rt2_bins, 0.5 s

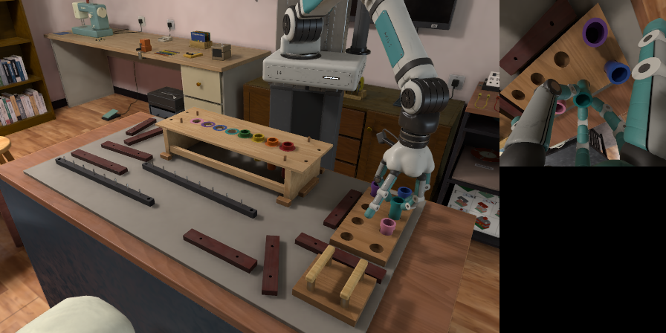R 581 383 80, 0 0 -100, 24 97 0, 26, tips 0 -21 146, 111 -36 131, 12 17 147, -12 17 146, -109 -35 133. Base. Camera 1354 310 571, -81 -32 -50, -36 93 0

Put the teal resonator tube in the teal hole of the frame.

0 128 127 145 128 128 128 238 128 135 123 121 130 133 125 122 123 131 123 124 134 130 134 128 128 128
